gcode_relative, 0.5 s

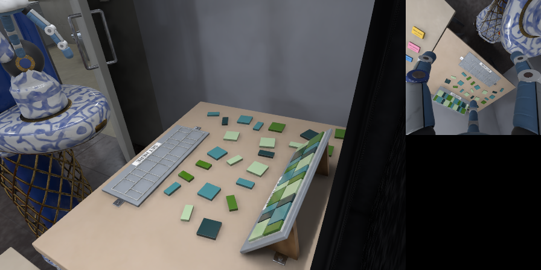R 309 -163 369, 0 0 -100, 0 100 0, 142, tips 0 -82 147, 71 41 147, -71 41 147. Base. Camera 873 -568 523, -36 75 -55, 93 35 -12

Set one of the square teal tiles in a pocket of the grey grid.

M100 (base) 52.9 31.8 -5.3
